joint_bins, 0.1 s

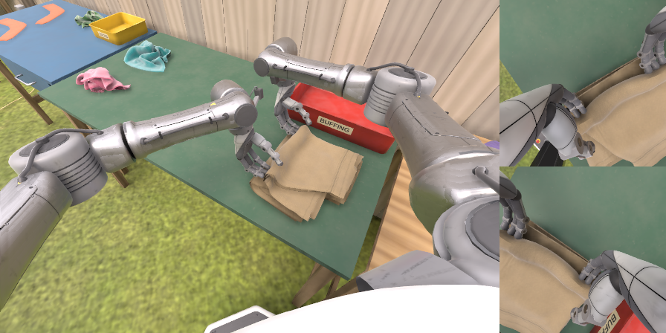R joints 62 48 -62 72 80 -104 0, 621 -388 98, -72 -45 -54, 43 33 -84, 56, tips 13 15 134, 25 87 135, 6 87 135, -11 88 132. L joints 73 9 -71 83 86 -77 125, 505 -234 98, -62 -57 -54, -43 -33 84, 56, tips 13 -15 134, 25 -86 135, 6 -87 135, -11 -87 131. Torso joints 737. Base. Head -20 52. Camera 128 -28 629, 58 -21 -79, -34 -94 0

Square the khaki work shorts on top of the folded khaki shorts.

128 132 127 135 131 132 131 137 128 128 128 128 128 128 128 128 128 128 128 128 131 127 127 127 126 127 128 137 128 128 128 128 128 128 128 128 128 128 128 128 128 128 128 128 128 128
